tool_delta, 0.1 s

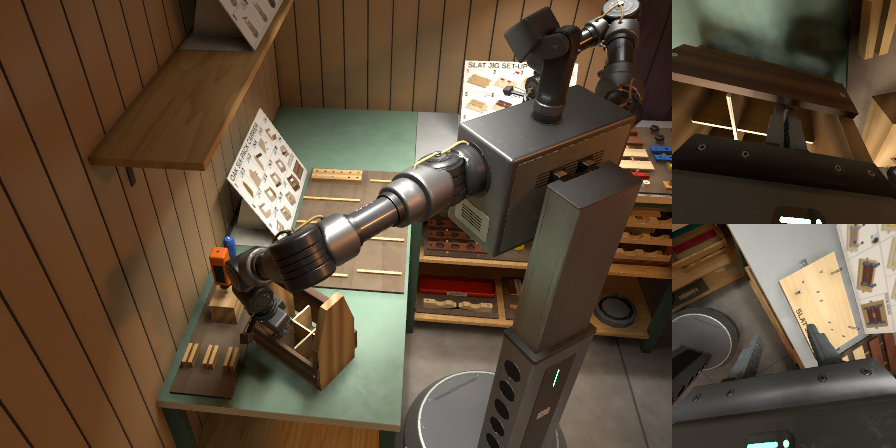R 556 1005 1625, -8 94 34, 36 -29 89, 62. L -178 1162 956, 19 96 23, -77 0 64, 4. Base. Camera 1264, -2 65 76, 100 3 0

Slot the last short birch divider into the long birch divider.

R500500500 L500500500500500500516 B500500500
